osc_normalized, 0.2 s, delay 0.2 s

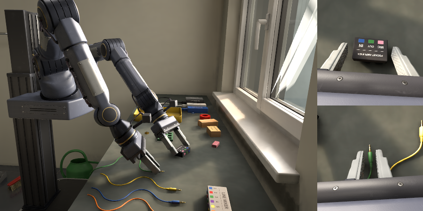R 505 -471 18, 64 8 -76, 11 -99 0, 20. L 586 -318 21, 60 -36 -71, -51 -86 0, 78. Camera 556 -1163 391, -6 97 -24, 100 7 2

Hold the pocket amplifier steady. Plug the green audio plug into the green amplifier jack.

[0.000, 0.000, 0.000, 0.000, 0.000, 0.000, 1.00, 0.003, 0.000, 0.000, 0.000, 0.000, 0.000, 0.31]
